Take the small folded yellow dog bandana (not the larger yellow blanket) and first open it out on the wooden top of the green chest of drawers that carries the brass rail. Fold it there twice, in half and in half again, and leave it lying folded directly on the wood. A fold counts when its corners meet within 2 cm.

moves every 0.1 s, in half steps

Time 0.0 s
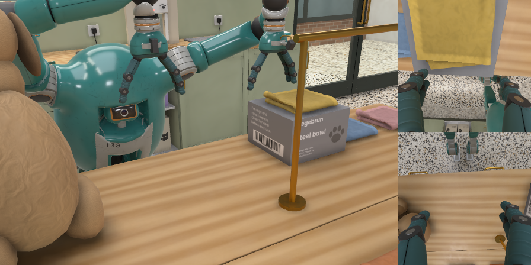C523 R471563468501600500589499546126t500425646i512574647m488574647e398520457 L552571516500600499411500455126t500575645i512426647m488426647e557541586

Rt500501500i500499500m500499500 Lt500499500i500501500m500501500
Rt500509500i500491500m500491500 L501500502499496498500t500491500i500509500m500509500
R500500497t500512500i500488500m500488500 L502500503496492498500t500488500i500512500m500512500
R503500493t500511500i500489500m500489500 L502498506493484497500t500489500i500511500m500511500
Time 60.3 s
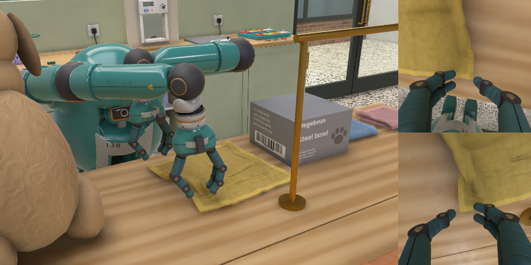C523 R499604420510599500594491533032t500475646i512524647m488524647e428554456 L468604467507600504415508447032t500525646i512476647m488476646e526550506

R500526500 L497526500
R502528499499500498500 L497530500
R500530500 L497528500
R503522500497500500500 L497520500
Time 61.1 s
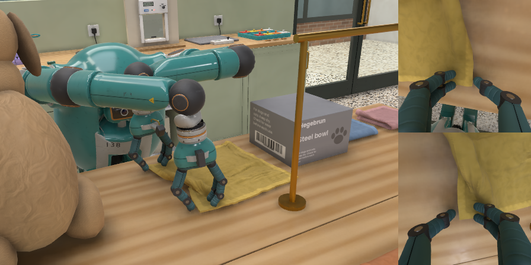C523 R500611420510599498594491534032t500475646i512524647m488524647e426555454 L467611467507600505415508448032t500525646i512476647m488476646e526553505

hold
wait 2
R501504502 L500504500
R501506502 L500506500
R502508499 L500508500
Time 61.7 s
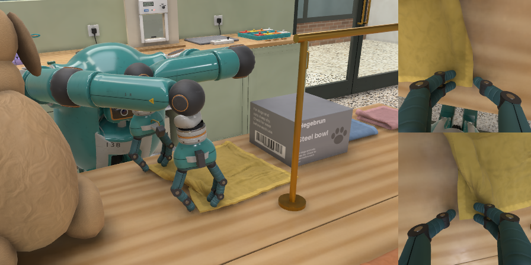C523 R500611420510599498594491533032t500475645i512524647m488524647e426556454 L467612467507600504415508447031t500525646i512476647m488476646e526554505

L500508500
Lt500501500
Ri500500499 L503508500
R503508500
Lt500502501
hold
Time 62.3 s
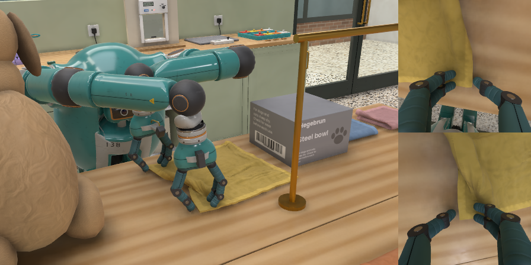C523 R500612420510599498594491533032t500475645i512524646m488524647e427556455 L467612467506600504415507447031t500524645i512476647m488476646e527554505

hold
Rt500504500i500496500m500495500 Lt500497501i500505500m500505500
Lt500496501
Rt500504500m500495500 Li500505500
Rt500504500i500496500m500495500 L503508500t500495500i500505500m500505500
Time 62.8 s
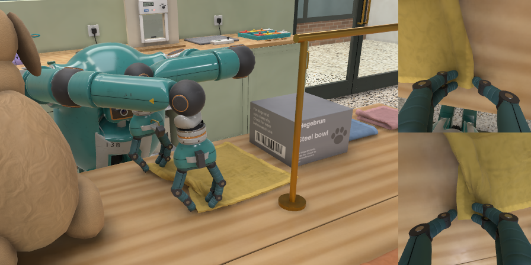C523 R499612420510599498594491533025t500478645i512521646m488519647e427556455 L467612467506600504415507447025t500522646i512480647m488480646e527554505

Rt500504500i500496500m500495500 Lt500494500i500505500m500505500
Rt500504500m500495500 L503506500t500494500i500505500m500505500
Rt500504501i500496501m500495500 Lt500494500i500505500m500505500
Rt500504501i500496501m500494500 L503506500t500494500i500505500m500505500
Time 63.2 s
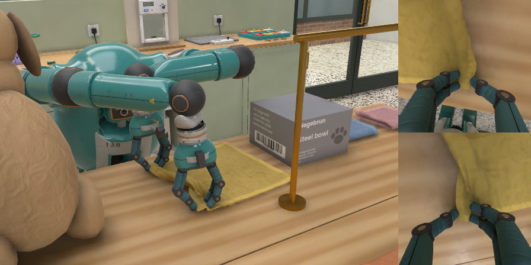C523 R500612420510599498594491533017t500481646i512517647m488514647e427556455 L467612467506600504415507447013t500516646i512485647m488486647e526554505

Rt500505500i500496500m500494500 Lt500494500i500506500m500505500
Rt500506500i500494500m500494500 L503508500t500494500i500506500m500505500
Rt500506500i500494500m500494500 Lt500494500i500506500m500505500
Rt500505500i500495500m500494500 Lt500494499i500506499m500506499
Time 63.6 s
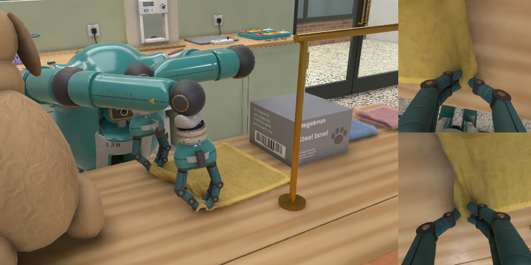C523 R500612420510599498594491533007t500486646i512511647m488510648e427556455 L467612467506600504415508447006t500512647i512490648m488488648e526554505

R500508500t500506500i500494500m500493499 L503506500t500495499i500507499m500507499
Rt500507499i500494499m500491498 Lt500498499i500507499m500503499
Rt500506499i500494499 Li500507499
Ri500494499m500497498 Lt500492497i500505498m500507497
Rt500502499i500494499 Lt500482492i500512494m500515494
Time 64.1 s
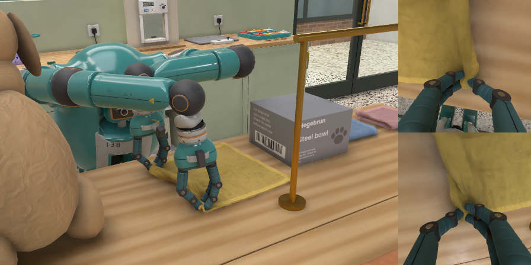C523 R500611420511599498594490534001t500490646i512508647m488507648e426556454 L467612467507600504415508447005t500513647i512493648m488489648e526554505

Rt500507497i500495498m500493497 Lt500473485i500519489m500522489
Rt500517492i500488494m500485494 Lt500472483i500521488m500523488
Rt500526485i500481489m500478489 L499506498
Rt500528483i500479488m500476487 L499506498m500520490
Ri500479489
R499508498 L500508500
R499510498
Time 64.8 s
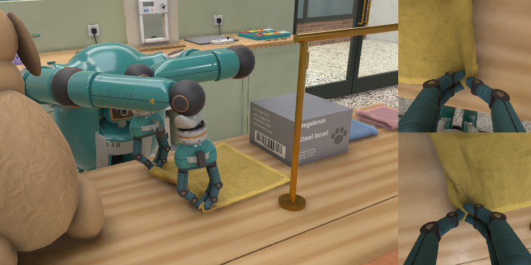C523 R500612420511599498594490534000t500492645i512506646m488505647e426556454 L467612467507600504415508447000t500509645i512494646m488493646e526554505

hold
hold
L500506500
R499508498
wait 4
L500508500
hold
hold
hold
R499496496497496500500 L500492500500506503500
R499480491493492497500 L501476502498510504500
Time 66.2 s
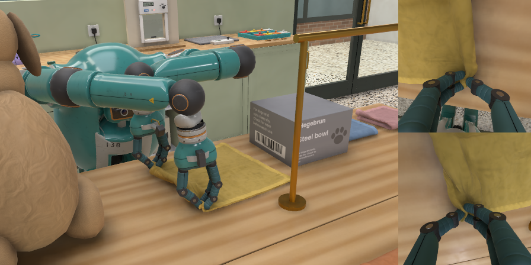C523 R500611420511599497593490536000t500492645i512506646m488505647e426556454 L467611467506600504414507450000t500509645i512494646m488493646e527554505

R500462490490488497500 L503460500497514507500
R500452490488486497500 L502452503496516508500
R500456493488488497500 L502456503496514508500
R500468493490492497500 L501466502497512507500
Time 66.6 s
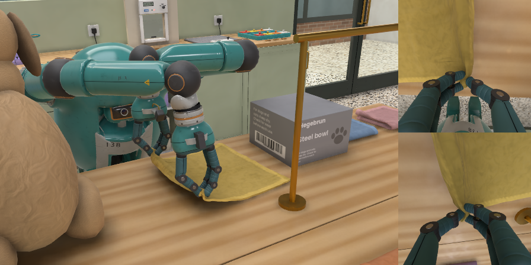C523 R500601418514598489589492545000t500492645i512506646m488505647e423550453 L467601468501600500409501459000t500509645i512494646m488493646e529550508

R501484494 L500480500
R502494499
R500500500500498500500
hold
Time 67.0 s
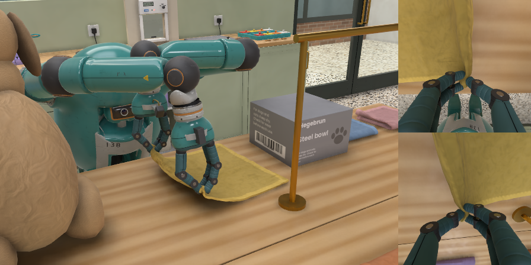C523 R500600418515598489588492546000t500492645i512506646m488505647e423549453 L467599468500600500408500461000t500509645i512494646m488494646e530550509

hold
R498512497501500502500 L496514498
R494524495502500503500 L492528496
R491534494503500505500 L488538494
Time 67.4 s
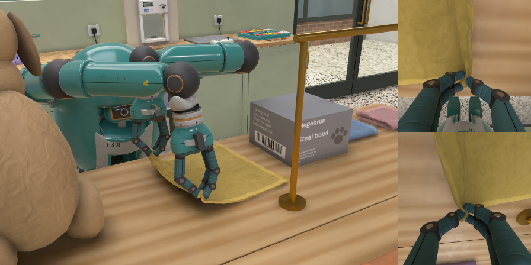C523 R499603417513599490588493546000t500492645i512506646m488505647e423550453 L466603467500600500408500461000t500509645i512494646m488494646e529551508

R488538494505500507500 L488542494
R489536495505500507500 L491538494
R492528496 L491530494
R495516496501500502500 L495516496
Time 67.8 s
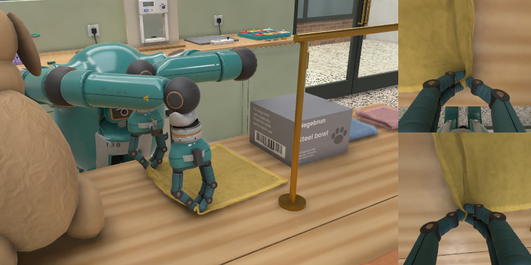C523 R497610416510599493589495546000t500492645i512506646m488505647e423555452 L464611466500600500408500461000t500509645i512494646m488494646e528556506

hold
hold
R510490507504502495500 L513490508
R522478514508502487500 L523478515
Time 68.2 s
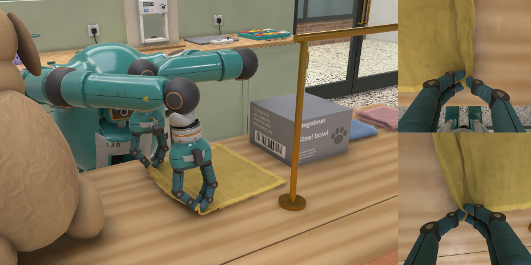C523 R498609417513599495589491545000t500492645i512506646m488505647e424555452 L466610467500600500408500461000t500509645i512494646m488494646e529555506

R534466520512502479500 L536464523
R541456527516504474500e496486501 L545454529e522488516
R552452532513502473500e502484506 L556448536e542470549
R560452536509500474500e507488510 L566450544
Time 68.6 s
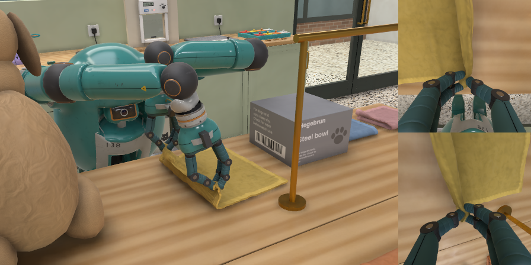C523 R509600423531595504586471542000t500492645i512506646m488505647e423552453 L477599474500600500408500461000t500509645i512494646m488494646e537551514

R569460544506500474500e514494510 L575458550
R574470545503500473500e517500510 L578476550
R571504545502500479500e520514510 L574508548
R566528541502500482500e520522510 L569530544
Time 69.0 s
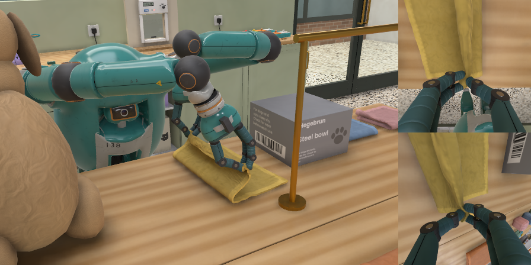C523 R525596433547588506579455541000t500492645i512506646m488506647e427553456 L494597484499600500408499461000t500509645i512494646m488494646e549549531

R560542536503500483500 L560540539
R552544532502500486500 L550542533
R544542527501500487500 L543542529
R538532522501500487500 L536538523
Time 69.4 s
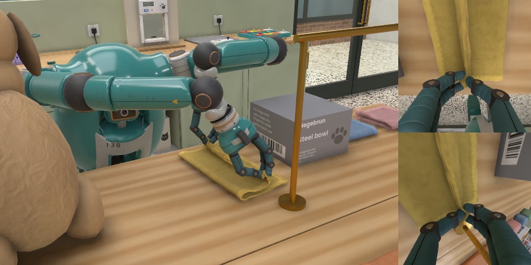C523 R536605440556583507574446541000t500492645i512506646m488506647e432560458 L505606491500600500408499461000t500509645i512494646m488494646e557553543

R530528518502500489500 L528532519
R524522513501500492500 L520526515
R513512505 L511516509
hold
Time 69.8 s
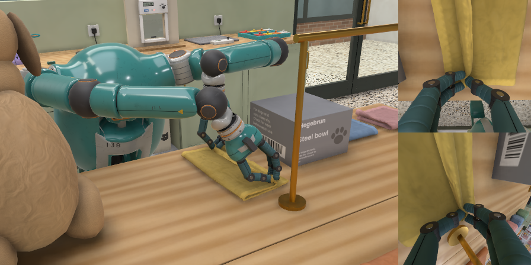C523 R540609443560580508571443540000t500492645i512506646m488506647e434564459 L509610493500600500408500461000t500509645i512494646m488494646e559556549

R500500500
hold
hold
R503500500 L501502502
R506500501 L504502502
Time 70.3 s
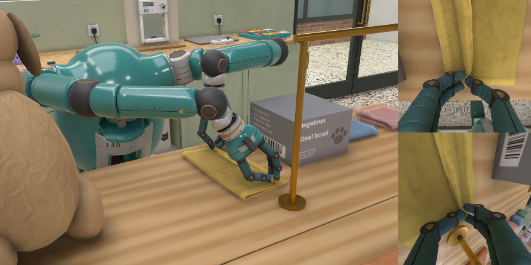C523 R541609443560580508571443540000t500492645i512506646m488506647e434564459 L509611494500600500408500461000t500509645i512494646m488494646e559556550

R508500504 L507500503
R507500503t500525485i500480489 L508500504t500474484m500519490
R504500499t500517490i500487493m500485492 Lt500482490i500513493m500512494
Rt500501497i500501498m500500497 Lt500497497i500499498m500499498
